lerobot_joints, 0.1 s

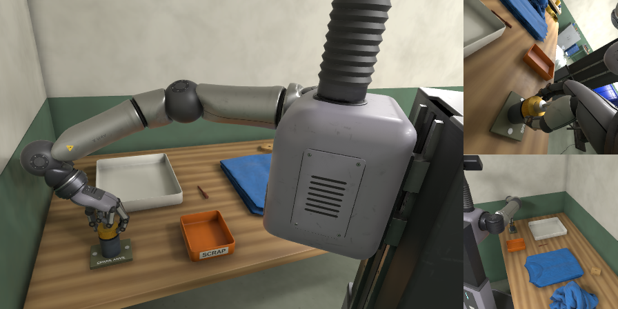R joints 91 1 62 52 123 103 22, 475 -3 81, 0 0 -100, -91 -41 0, 35, tips 14 16 105, 20 63 105, 5 64 105, -9 36 47. Torso joints 812. Base. Camera 67 414 526, 27 -86 -43, -94 -33 7
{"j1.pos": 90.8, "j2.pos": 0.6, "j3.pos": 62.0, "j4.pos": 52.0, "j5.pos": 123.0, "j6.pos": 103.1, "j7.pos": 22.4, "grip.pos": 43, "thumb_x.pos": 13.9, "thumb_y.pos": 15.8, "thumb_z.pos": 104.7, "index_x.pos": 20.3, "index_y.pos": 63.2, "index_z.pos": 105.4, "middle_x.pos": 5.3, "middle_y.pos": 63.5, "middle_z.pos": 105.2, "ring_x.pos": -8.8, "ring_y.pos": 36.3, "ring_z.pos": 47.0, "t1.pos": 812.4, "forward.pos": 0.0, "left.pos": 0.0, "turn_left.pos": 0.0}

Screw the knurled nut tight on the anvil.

{"j1.pos": 89.8, "j2.pos": 8.9, "j3.pos": 65.4, "j4.pos": 55.2, "j5.pos": 133.2, "j6.pos": 93.7, "j7.pos": 48.8, "grip.pos": 25, "thumb_x.pos": 14.2, "thumb_y.pos": 32.5, "thumb_z.pos": 101.1, "index_x.pos": 18.3, "index_y.pos": 56.4, "index_z.pos": 104.5, "middle_x.pos": 5.0, "middle_y.pos": 55.7, "middle_z.pos": 102.9, "ring_x.pos": -8.8, "ring_y.pos": 35.6, "ring_z.pos": 47.2, "t1.pos": 812.4, "forward.pos": 0.0, "left.pos": 0.0, "turn_left.pos": 0.0}
